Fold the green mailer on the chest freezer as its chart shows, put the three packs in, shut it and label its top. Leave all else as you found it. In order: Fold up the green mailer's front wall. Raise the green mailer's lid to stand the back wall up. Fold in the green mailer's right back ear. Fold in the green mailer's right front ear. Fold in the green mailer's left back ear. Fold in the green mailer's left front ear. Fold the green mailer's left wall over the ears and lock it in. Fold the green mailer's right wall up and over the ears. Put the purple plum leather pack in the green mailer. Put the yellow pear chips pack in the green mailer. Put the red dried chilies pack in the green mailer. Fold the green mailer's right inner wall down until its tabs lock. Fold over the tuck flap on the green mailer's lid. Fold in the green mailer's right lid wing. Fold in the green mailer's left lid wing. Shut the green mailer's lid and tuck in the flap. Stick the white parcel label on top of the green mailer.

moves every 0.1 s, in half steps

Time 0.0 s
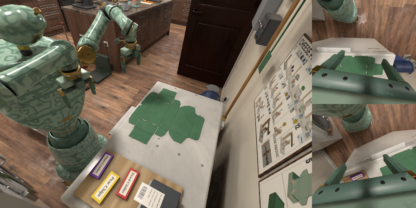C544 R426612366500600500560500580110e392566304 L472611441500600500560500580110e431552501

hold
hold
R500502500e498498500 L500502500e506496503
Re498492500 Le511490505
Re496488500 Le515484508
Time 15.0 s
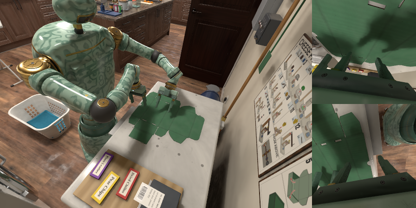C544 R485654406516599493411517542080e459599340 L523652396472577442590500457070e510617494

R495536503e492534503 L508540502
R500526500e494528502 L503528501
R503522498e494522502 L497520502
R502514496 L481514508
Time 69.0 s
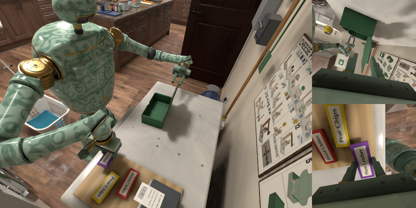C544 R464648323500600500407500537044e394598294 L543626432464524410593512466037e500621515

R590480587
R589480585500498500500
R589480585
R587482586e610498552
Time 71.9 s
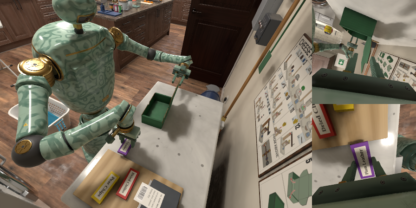C544 R478651336500600499407500537044e417603301 L543626432464524410593512466037e499622515

hold
R500498500
hold
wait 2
R535482535e546500520
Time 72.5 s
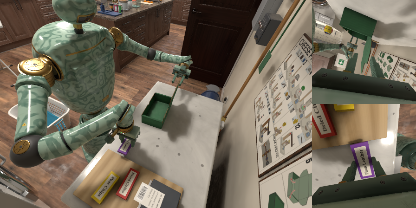C544 R478650336500600500407500536044e416602300 L543626432464524410593512466037e499622515

R571464568501498502500
R585458586
R578462587500498500500
R567470595
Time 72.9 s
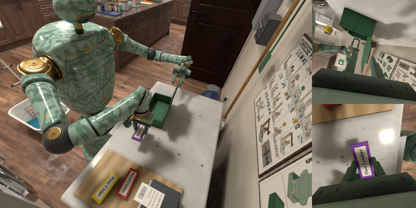C544 R495643352499600500406499535044e437598311 L543626432464524410593512466037e499622515

R558480603
R552490612e574496581
R545496616
R541502614
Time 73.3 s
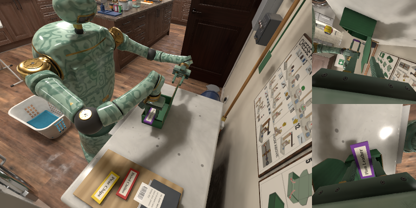C544 R506641375499600500406499535044e453596328 L543626432464524410593512466037e499622515

R537508607
R528526587502498499500
R522544562
R512562537
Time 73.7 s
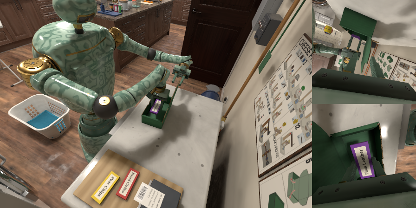C544 R512644392499600500406499534044e461598345 L543626432464524410593512466037e499622515

R506572520
R501566509
R501548504501500497514
R499526503
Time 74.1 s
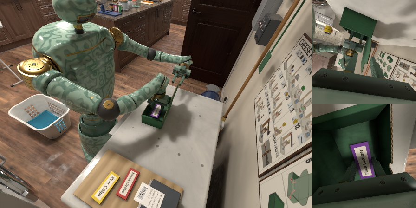C544 R514659397500600500406500534056e460606349 L543626432464524410593512466037e499622515

hold
hold
R499490498
R498450494
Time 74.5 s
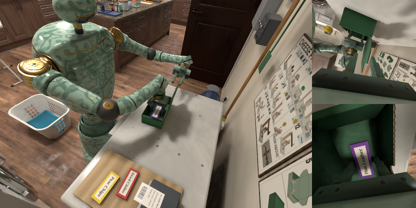C544 R514660397500600500406500534058e460607348 L543626432464524410593512466037e499622515

R495408484
R485408462e497450459
R475434435
R466468408
